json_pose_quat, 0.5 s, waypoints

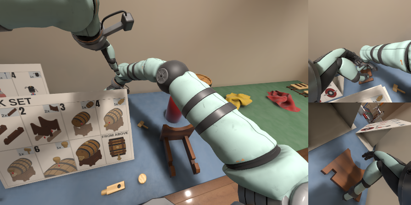R 673 -16 64, 7 -2 -100, 21 98 0, 81, tips 13 -23 96, 18 101 97, 3 102 98. L 540 -62 323, 1 -29 -96, -100 -4 0, 36, tips 13 -15 104, 18 -64 105, 3 -63 105. Base. Head -24 32. Camera 194 -36 488, 64 -35 -69, -40 -91 9
{"right": {"position": [0.673, -0.016, 0.064], "rotation": [0.035, 0.105, 0.994, -0.005], "gripper": 0.081, "thumb": [0.013, -0.023, 0.096], "index": [0.018, 0.101, 0.097], "middle": [0.003, 0.102, 0.098]}, "left": {"position": [0.540, -0.062, 0.323], "rotation": [0.101, 0.715, -0.684, 0.105], "gripper": 0.036, "thumb": [0.013, -0.015, 0.104], "index": [0.018, -0.064, 0.105], "middle": [0.003, -0.063, 0.105]}, "base": [0.000, 0.000, 0.000], "head": [-0.418, 0.553]}

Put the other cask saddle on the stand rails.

{"right": {"position": [0.672, -0.015, 0.014], "rotation": [0.034, 0.110, 0.993, -0.005], "thumb": [0.013, -0.007, 0.103], "index": [0.018, 0.090, 0.102], "middle": [0.003, 0.095, 0.100]}, "left": {"thumb": [0.013, -0.014, 0.104]}}
